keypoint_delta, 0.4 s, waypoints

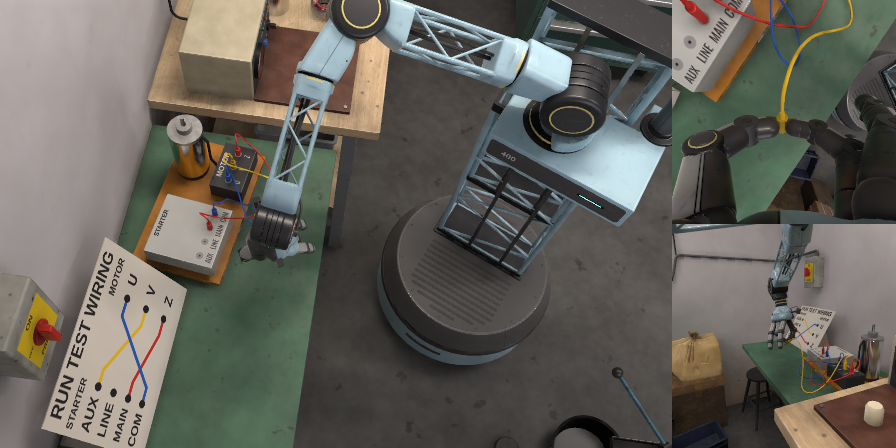R -59 1547 685, -5 97 25, 94 -4 35, 6, tips 0 -17 159, 30 94 176, 0 11 161, -30 94 176. Base. Camera 1690, 6 90 44, 100 -6 0

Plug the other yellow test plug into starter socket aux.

R458528467434445575419447579t500514492i500500500m500479486r500500500 B500500499
